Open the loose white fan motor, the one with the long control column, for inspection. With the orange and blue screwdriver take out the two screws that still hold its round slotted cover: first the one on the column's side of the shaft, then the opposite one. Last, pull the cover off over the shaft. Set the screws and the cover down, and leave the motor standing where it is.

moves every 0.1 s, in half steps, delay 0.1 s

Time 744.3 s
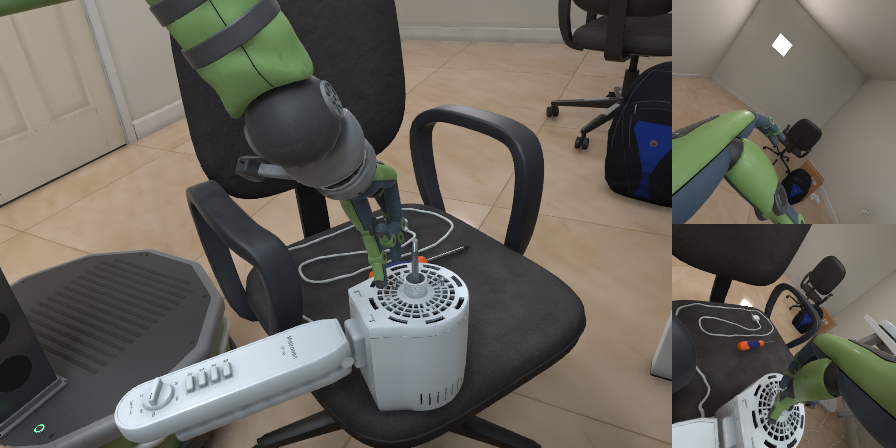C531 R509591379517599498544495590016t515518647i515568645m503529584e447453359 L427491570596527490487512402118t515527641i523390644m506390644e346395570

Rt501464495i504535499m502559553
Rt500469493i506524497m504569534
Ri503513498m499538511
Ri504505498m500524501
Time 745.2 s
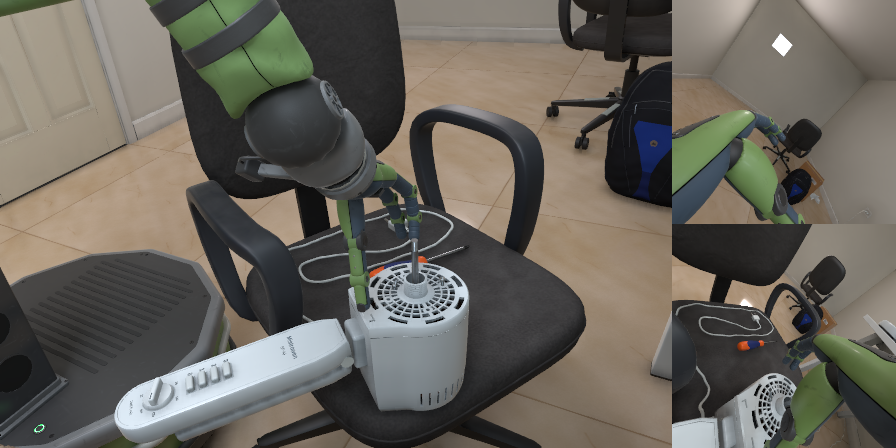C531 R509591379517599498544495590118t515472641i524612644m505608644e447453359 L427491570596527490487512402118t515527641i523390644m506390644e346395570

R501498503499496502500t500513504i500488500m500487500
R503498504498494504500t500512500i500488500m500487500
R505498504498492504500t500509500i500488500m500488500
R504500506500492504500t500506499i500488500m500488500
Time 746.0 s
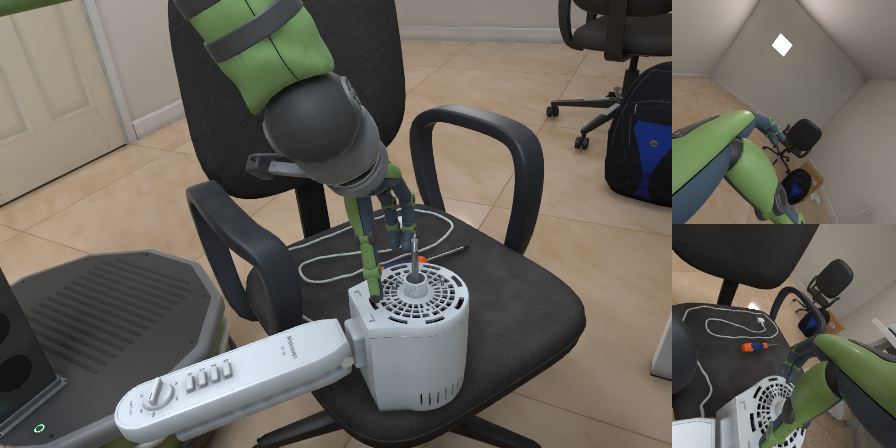C531 R510591380514599498538497593074t515492646i524583644m506579644e452452362 L427491569596527490487512402118t515527641i523390644m506390644e346395570

R504500506501488507500t500505500i500488500m500488500
R503502508499488506500t500508501i500488500m500488500
R503502508499490506500t500510501i500488500m500488500
R504502506499490506500t500511501i500488500m500495500
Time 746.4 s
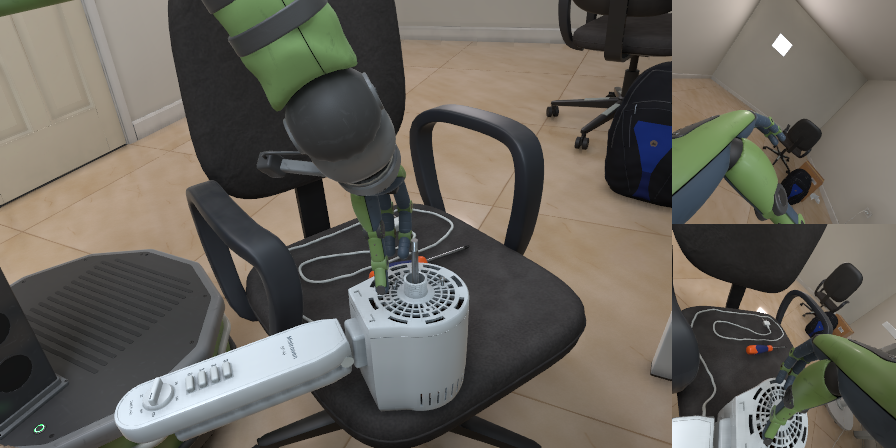C531 R510591381510599499531498595050t515500645i524568644m506564644e457452365 L427491570596527490487512402118t515527641i523390644m506390644e346395570

R504502506500490504500t500511501i500495500m500495500
R504502506500492504500t500512501i500495500
R502504505500492504500t500512500
R502502505500492504500t500512500
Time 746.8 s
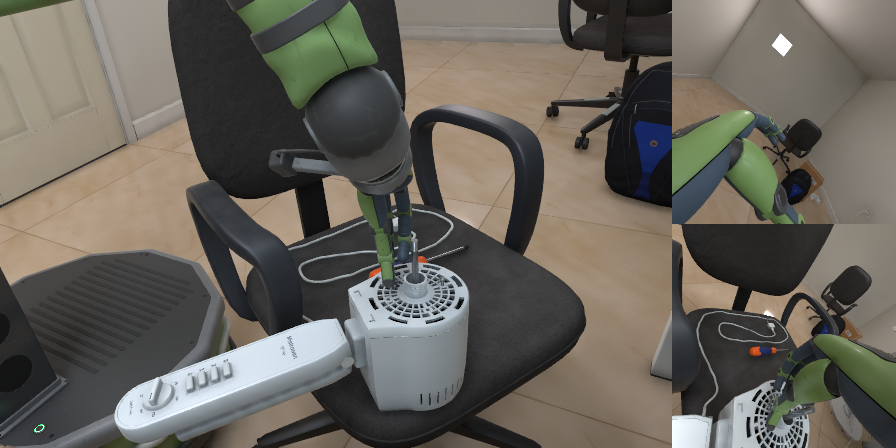C531 R511592382507600499526499596027t515514647i524558644m506556644e461453367 L428491570596527490487512402118t515527641i523390644m506390644e346395570

R502502505500492504500t500504500i500496499m500498499
R503502504t501519500i498490496m500491495
R501502503501494503500t500503500i500501500m501500500
R500502504501496503500t500514499i499497498m500496498
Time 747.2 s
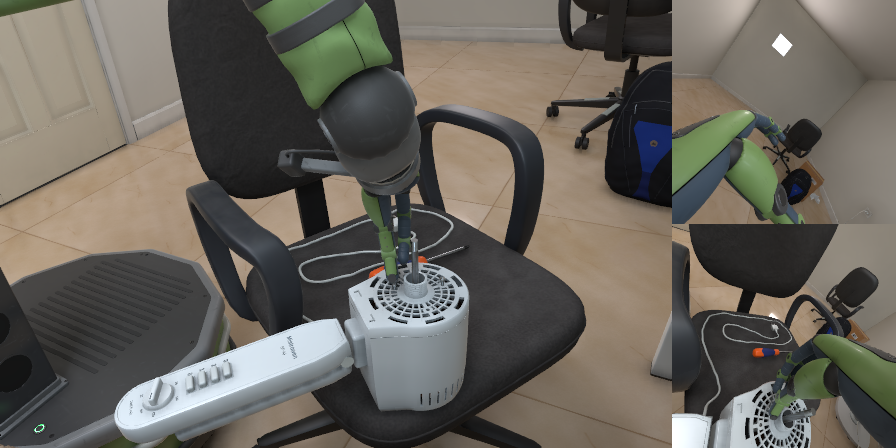C531 R511593383505600499522500597010t515527647i523551643m506552642e463454369 L428491570596527490487512402118t515527641i523390644m506390644e346395570

R501500503499496502500t499494499i501506502m500505503
R499498502499498502500
R500498500
Rt500497500
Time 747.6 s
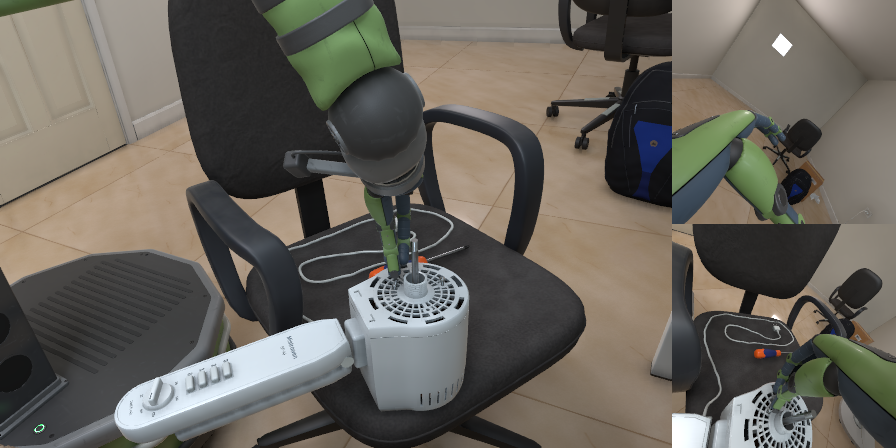C531 R511593384504600499520500598008t515530646i523554643m506553643e465455370 L428491570596527490487512402118t515527641i523390644m506390644e346395570

Rm500501500
hold
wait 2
Rt500492501i500510502m500495496
Rt500475501i499528504m499482479
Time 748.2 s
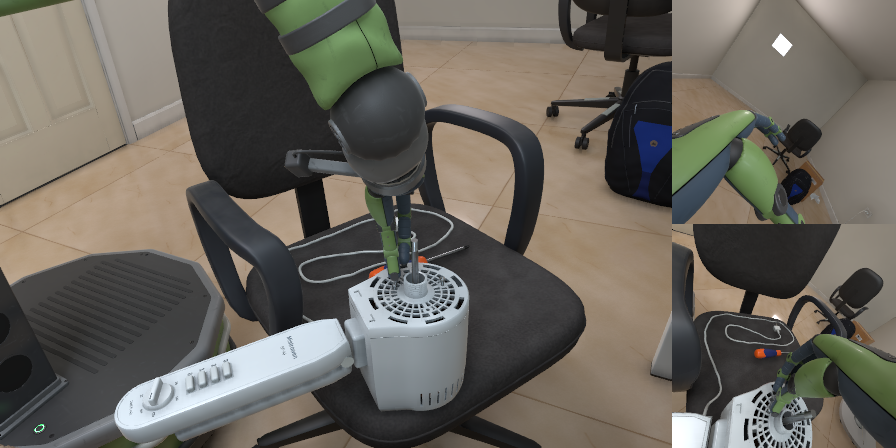C531 R512593384503600499520500598012t515528646i524555644m506555644e465455371 L428491570596527490487512402118t515527641i523390644m506390644e346395570

Rt500456498i498543503m499477456
Rt501461496i494543498m499487451
Rt500467493i494528496m501498463
Ri494513496m502499485
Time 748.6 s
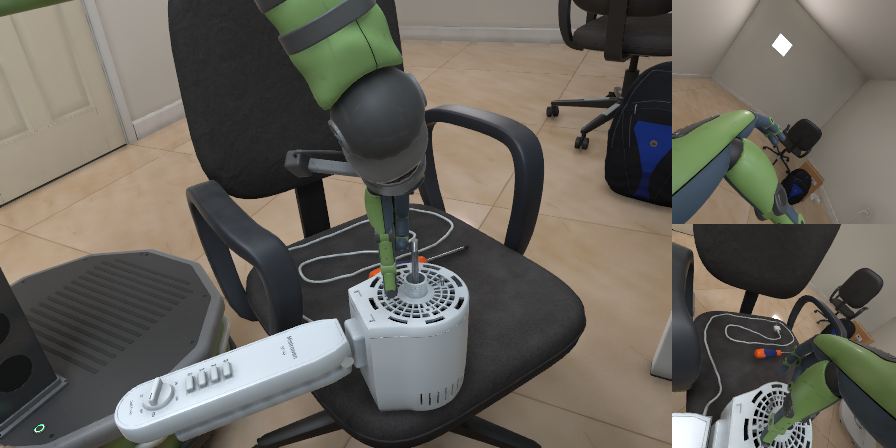C531 R512593384503600499520500598060t515490646i521598647m504532600e465455370 L428491570596527490487512402118t515527641i523390644m506390644e346395570

Rt500491497m501500492
Ri498501500
Rt500505502i499496500
Rt500512502i500490500
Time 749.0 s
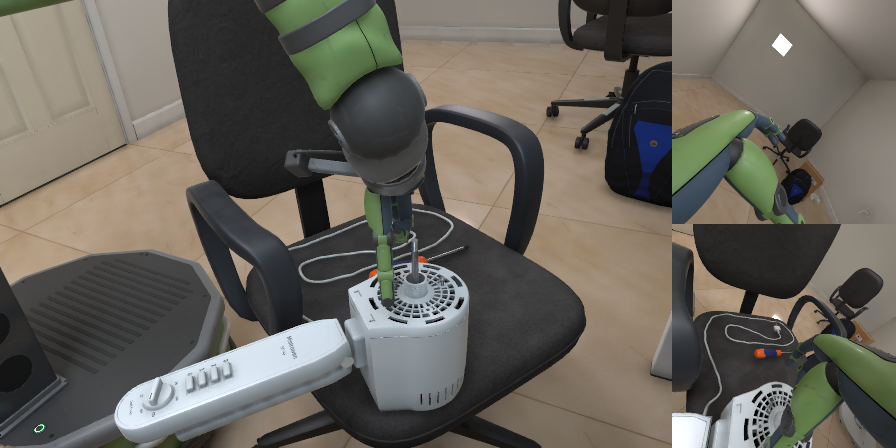C531 R512593384503600499520500598084t515473641i516611643m506533582e465455370 L428491570596527490487512402118t515527641i523390644m506390644e346395570

R497498501498500499500i500488500
R499498502498502499500t500508503i500488500
R499500502496502498500t500510500i500487500
R499500502496504498500t500508499i500488500
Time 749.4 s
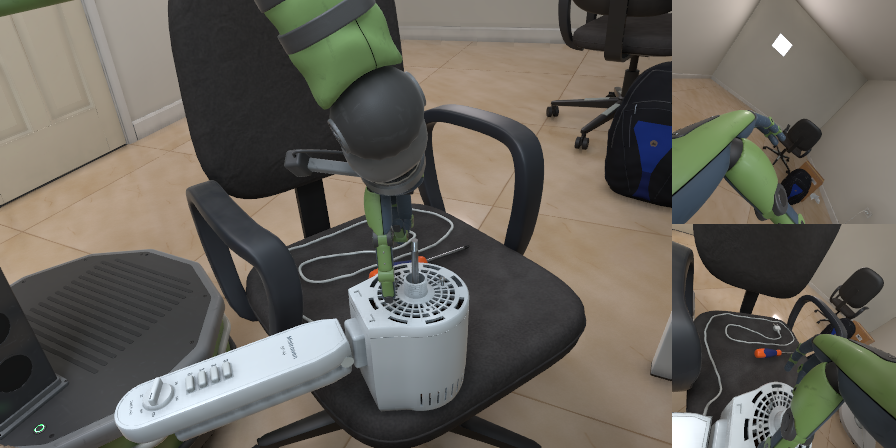C531 R511593384503600499520501598066t515484644i515598644m506534581e465454370 L428491570596527490487512402118t515527641i523390644m506390644e346395570

Rt500510499i500488500
R499500502496504498500t500504499i500488500
Rt500506498i500488500
R500500500496504498500t500507499i500488500
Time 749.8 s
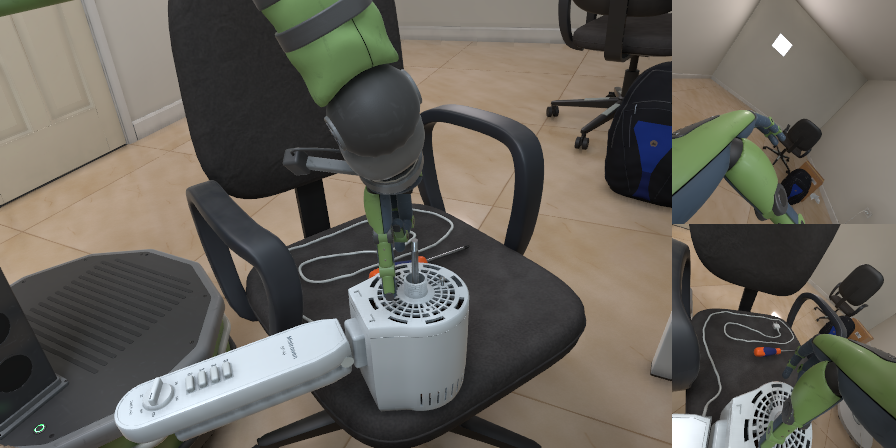C531 R512594384504600497522502597051t515492646i515582644m506534581e465454370 L428491570596527490487512402118t515527641i523390644m506390644e346395570

Rt500507501i500488500
R498500499496504500500t500510501i500488500
Rt500512502i500488500
R499500502t500512501i500489500
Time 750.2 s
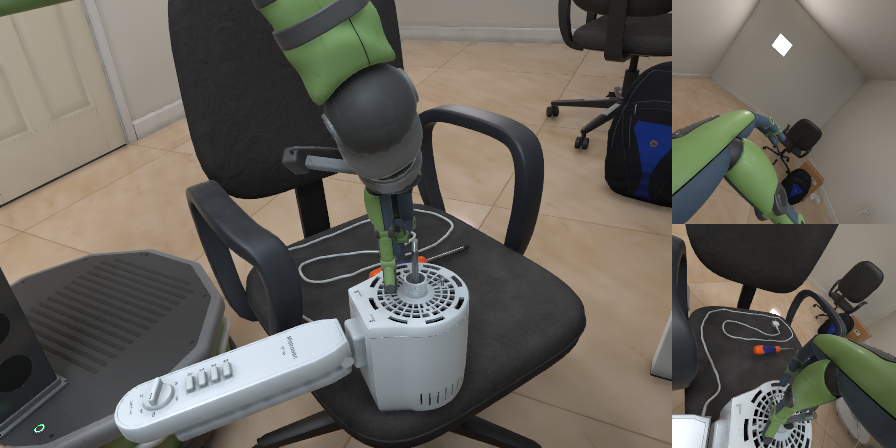C531 R512594384505600495524504597034t516501645i515566644m506534581e464453370 L428491570596527490487512402118t515527641i523390644m506390644e346395570

R499500502498502499500t499512501i500495500
R499500502498502499500t499512501i500496500
R499500502496502498500t499512500
Rt499511500
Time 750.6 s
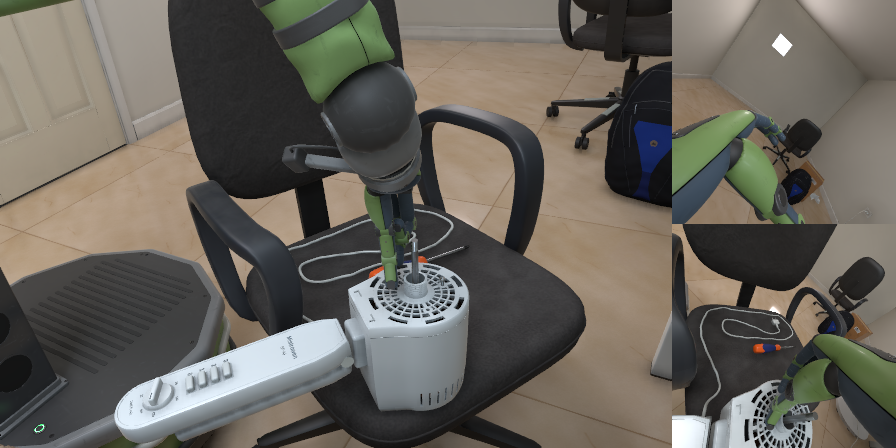C531 R512594384504600494525505597018t516513646i515557644m506535581e465453370 L428491570596527490487512402118t515527641i523390644m506390644e346395570

R498500499498502499500t499499500i500498500
R498500499498502499500t498501500i500496498m500499498
Rt498503500i499500500m500499500
Rt498504500
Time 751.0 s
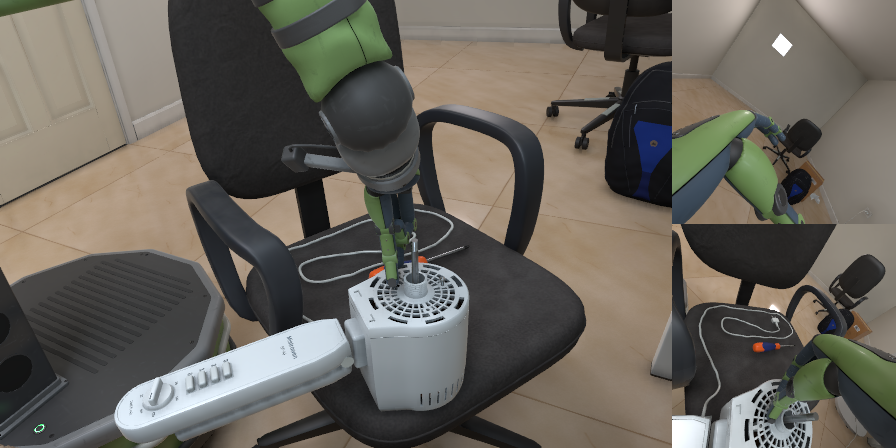C531 R512595384505600492526506596010t517520647i516555644m506535581e465453370 L428491570596527490487512402118t515527641i523390644m506390644e346395570

Rt499504500i500502501
Rt499504500
Rt499504499m500499501
hold
Rt499499499i500499500
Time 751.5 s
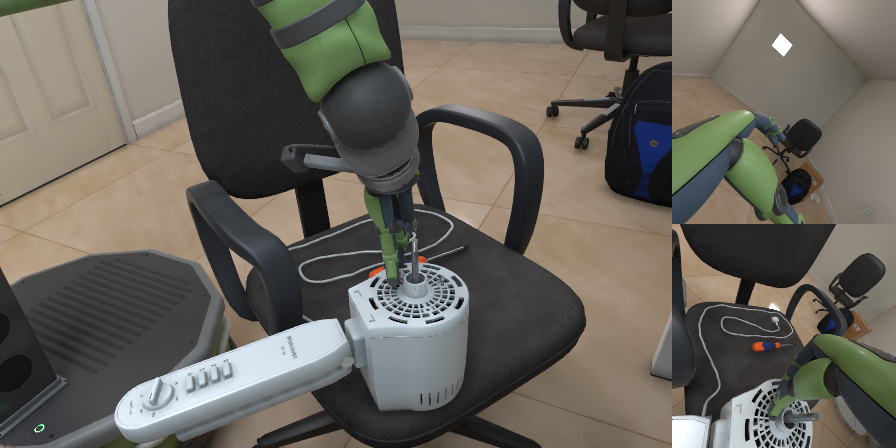C531 R512595384505600492527507596007t516523647i516555644m506535580e464453370 L428491570596527490487512402118t515527641i523390644m506390644e346395570

Rt499502499i500496498m500499499
Ri499500500m500499501
hold
Rt499499499
Rt499496499i500503500
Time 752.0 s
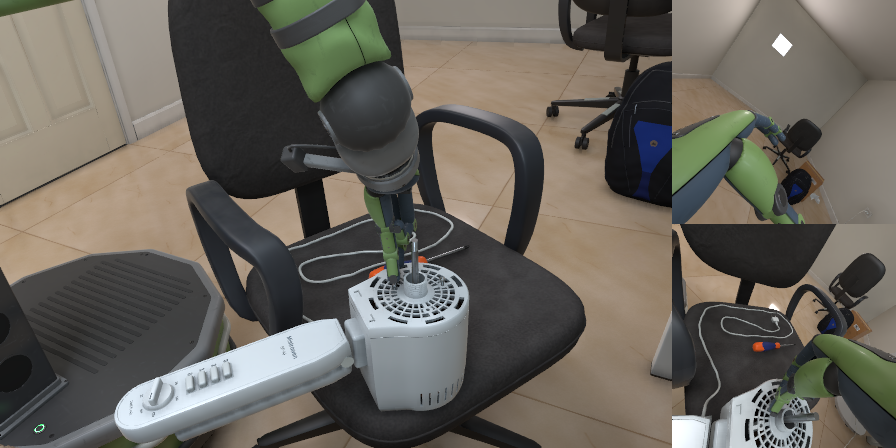C531 R512595384505600492527507596002t517528646i515555644m506534581e464453370 L428491570596527490487512402118t515527641i523390644m506390644e346395570

R498500499
R498502499
hold
R499502502
Rm500500501
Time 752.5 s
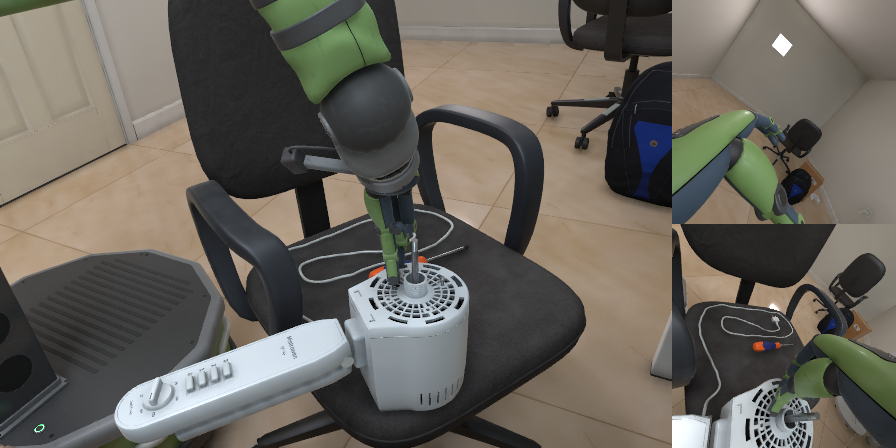C531 R512595384505600492527507596003t517527646i515557644m506534581e464453370 L428491570596527490487512402118t515527641i523390644m506390644e346395570

hold
hold
R498500499
Rt499497498
R498502499
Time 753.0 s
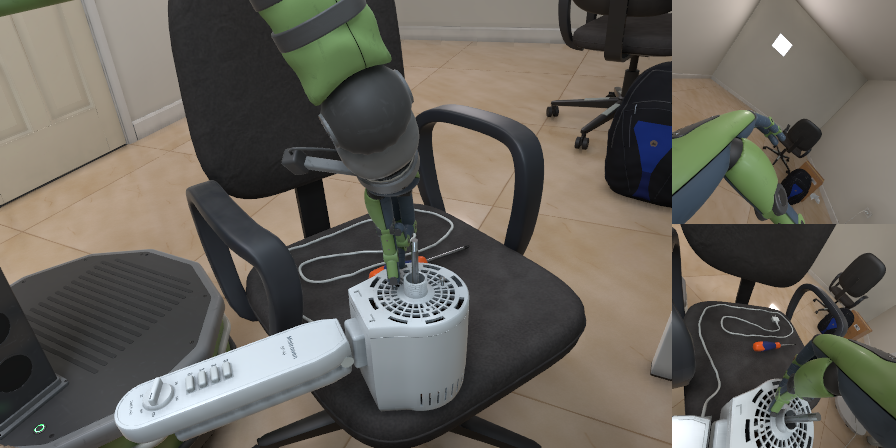C531 R512596384505600492527507596004t517527646i515558644m506535582e465454370 L428491570596527490487512402118t515527641i523390644m506390644e346395570

hold
R498502499
hold
R499500497
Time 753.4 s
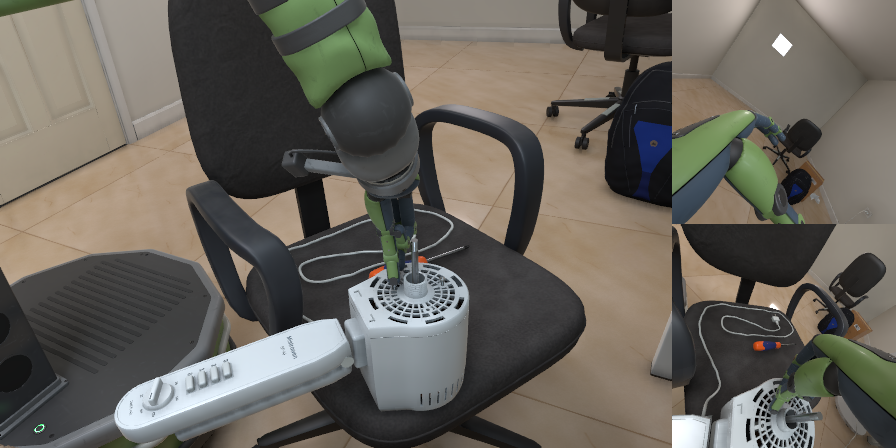C531 R512596384505600492527507596001t517530646i515558644m506535582e465454370 L428491570596527490487512402118t515527641i523390644m506390644e346395570

Rt498493499
R498498495t498494499
hold
R496498494
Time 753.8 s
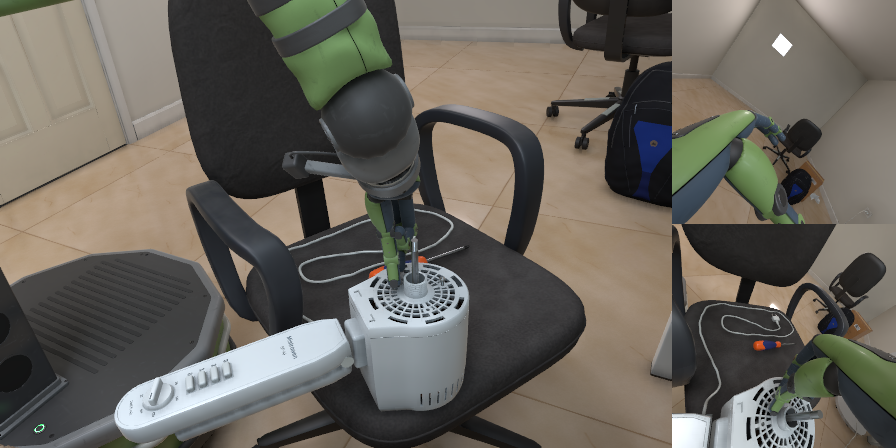C531 R512596383505600492526507596003t517528646i515558644m506535582e465454370 L428491570596527490487512402118t515527641i523390644m506390644e346395570

hold
R498500495
R497500496
R497498496
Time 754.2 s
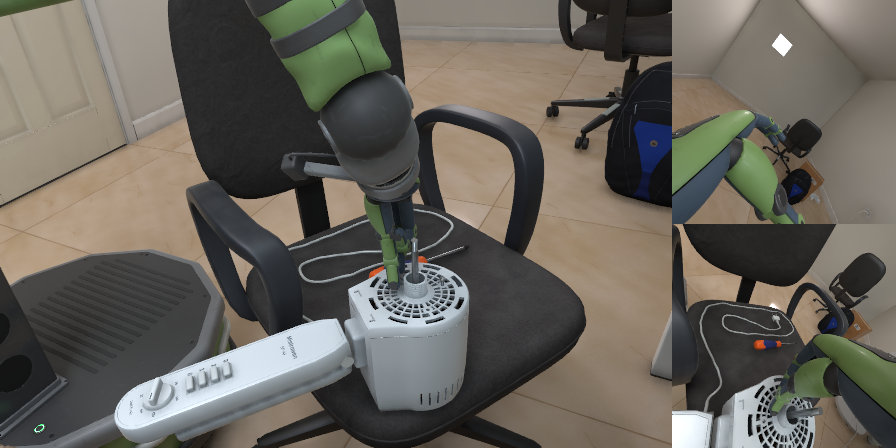C531 R512596382505600492527507596003t517528646i515558644m506535582e464455370 L428491570596527490487512402118t515527641i523390644m506390644e346395570

hold
Rt499496498
hold
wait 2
R498500499
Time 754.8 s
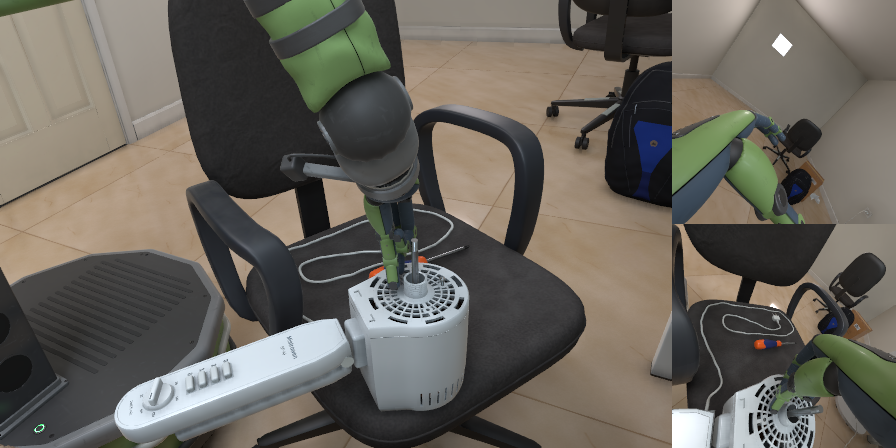C531 R512596382505600492527507596001t517530646i515558644m506535582e464455370 L428491570596527490487512402118t515527641i523390644m506390644e346395570

hold
R497500496
R497500496
R495500496t498492499
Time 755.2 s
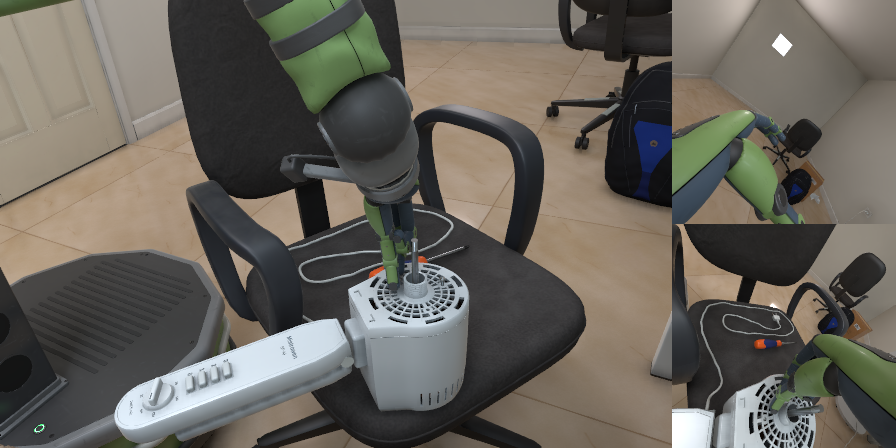C531 R512597382505600492527507596001t517530646i515558644m506535582e464455370 L428491570596527490487512402118t515527641i523390644m506390644e346395570

hold
R496500498
R496500498t499496499
hold
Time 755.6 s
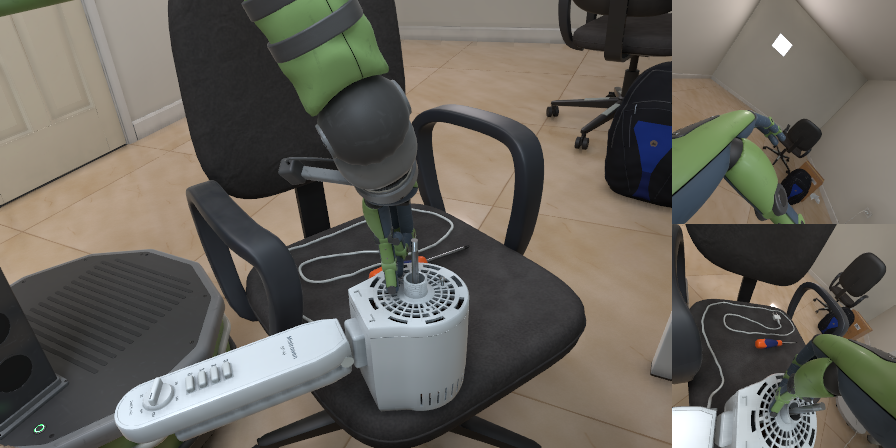C531 R511597381505600492527507596004t517527646i515558644m506534582e464455370 L428491570596527490487512402118t515527641i523390644m506390644e346395570

Rt499497498
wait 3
Rt498493499
R498498499t498492499
R499498497
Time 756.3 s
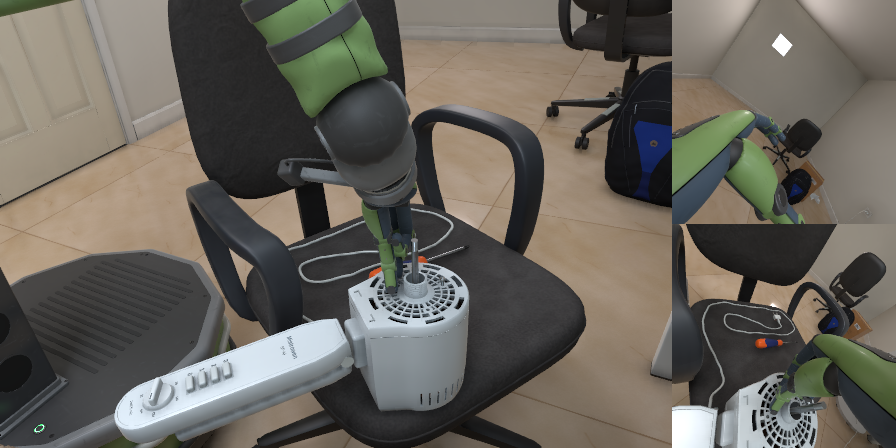C531 R511597381505600492527507596002t517529646i515558644m506535582e464455370 L428491570596527490487512402118t515527641i523390644m506390644e346395570

R497498496t499496498
R497498496
R497498496
Ri500499500
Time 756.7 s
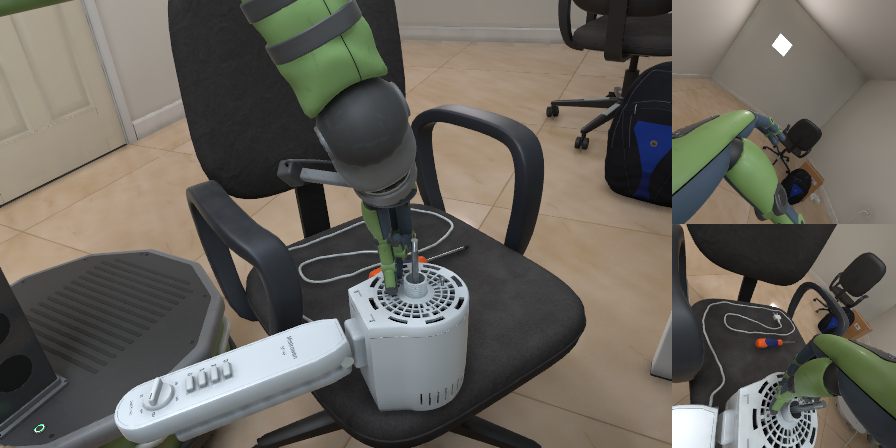C531 R511597381505600492527507596001t517530646i515558644m506535582e464455369 L427491570596527490487512402118t515527641i523390644m506390644e346395570

hold
hold
hold
Ri500498499
hold
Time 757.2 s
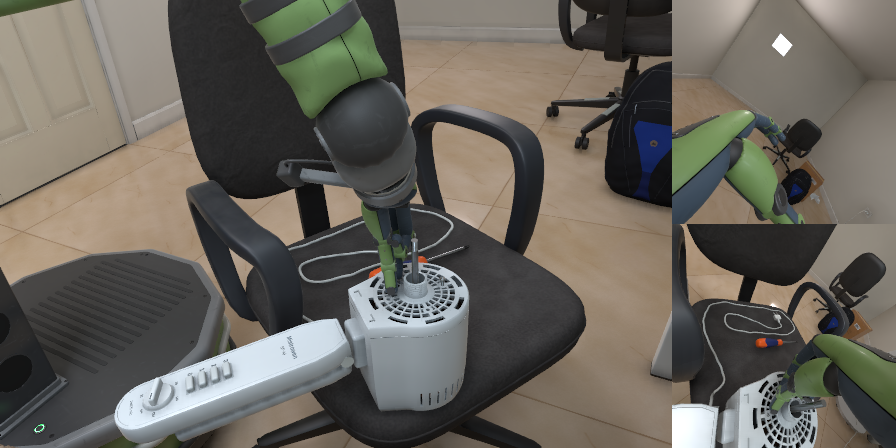C531 R511597381505600492527507596001t517530646i515559644m506535582e464455369 L428491570596527490487512402118t515527641i523390644m506390644e346395570

R499498497
Ri500498500
hold
hold
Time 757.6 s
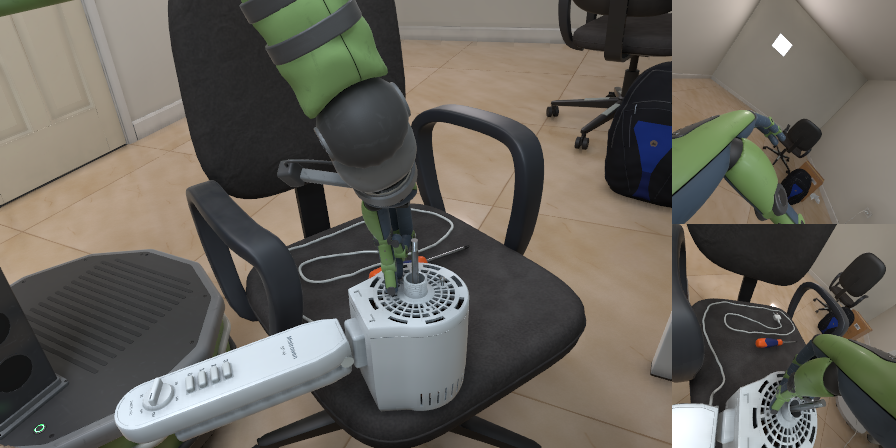C531 R511597381505600492527507596001t517530646i515558644m506535582e464455369 L428491570596527490487512402118t515527641i523390644m506390644e346395570

Rt498494499i500497499m500499500
Ri500496499
R496498498
R496496498t499495499
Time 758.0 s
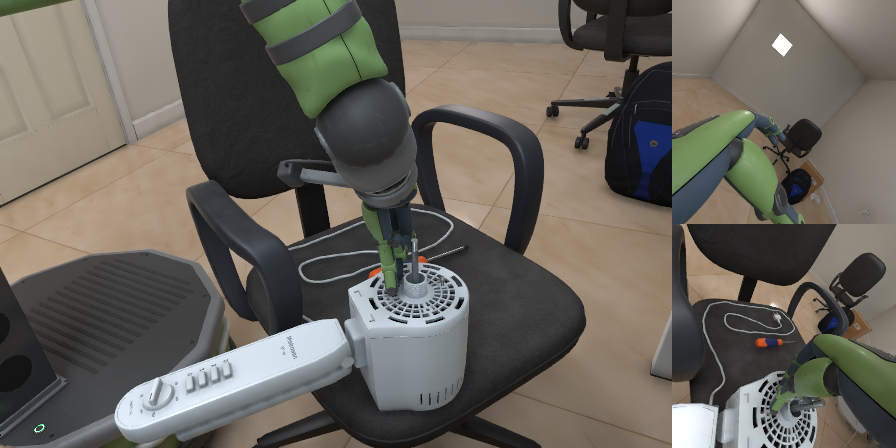C531 R511597381505600492526507596002t517529646i515558644m506534582e464456369 L428491570596527490487512402118t515527641i523390644m506390644e346395570

Ri501496499
R497494496
hold
R497494496i500496498
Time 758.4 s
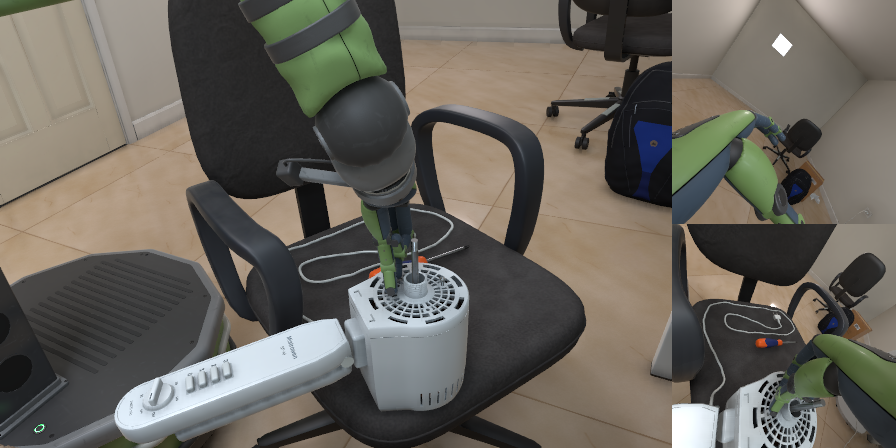C531 R511597380505600492526507596003t517528646i515558644m506534582e463455369 L428491570596527490487512402118t515527641i523390644m506390644e346395570

R495496496
R496496494
hold
R498498495
